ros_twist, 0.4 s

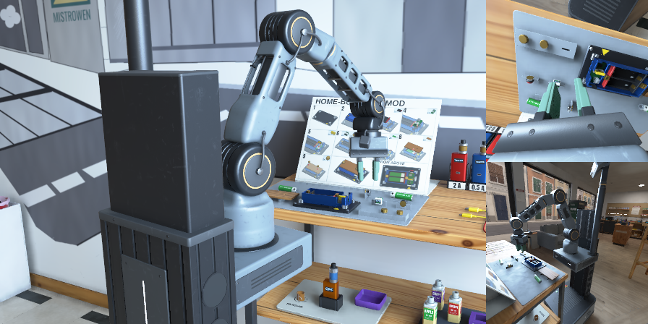R 457 -101 944, -11 -8 -99, -55 83 -1, 27. Base. Camera -756 -711 1281, 74 64 -21, 65 -76 -3

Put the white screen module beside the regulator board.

twist: {linear: {x: 0.031, y: -0.044, z: -0.052}, angular: {x: 0.13, y: -0.32, z: -0.89}}
gripper: {position: 0.027}
cmd_vel: {linear: {x: 0.000, y: 0.000}, angular: {z: 0.000}}
